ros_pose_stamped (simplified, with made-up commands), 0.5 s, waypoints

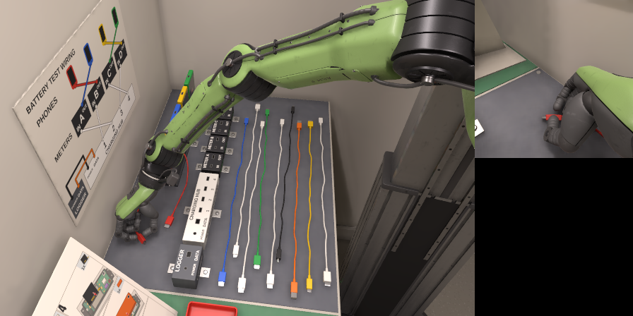R 169 -647 8, 33 26 -91, 61 -79 -1, 3, tips 18 34 106, 18 60 108, 7 43 75, -10 40 66. Base. Camera 581 -275 824, -66 -21 -73, -30 95 0
pose: {position: {x: 0.1693, y: -0.6465, z: 0.0082}, orientation: {x: -0.924, y: -0.316, z: -0.204, w: 0.073}}
gripper: {position: 0.0028}
thumb: {thumb_x: 0.0175, thumb_y: 0.0339, thumb_z: 0.1065}
index: {index_x: 0.0180, index_y: 0.0601, index_z: 0.1080}
middle: {middle_x: 0.0065, middle_y: 0.0435, middle_z: 0.0746}
ring: {ring_x: -0.0100, ring_y: 0.0398, ring_z: 0.0658}
base: {forward: 0.0000, left: 0.0000, turn_left: 0.000}

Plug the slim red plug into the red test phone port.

pose: {position: {x: 0.1576, y: -0.6500, z: 0.0169}, orientation: {x: -0.921, y: -0.320, z: -0.204, w: 0.086}}
gripper: {position: 0.0000}
thumb: {thumb_x: 0.0175, thumb_y: 0.0353, thumb_z: 0.1059}
index: {index_x: 0.0184, index_y: 0.0582, index_z: 0.1084}
middle: {middle_x: 0.0066, middle_y: 0.0434, middle_z: 0.0747}
ring: {ring_x: -0.0100, ring_y: 0.0398, ring_z: 0.0659}
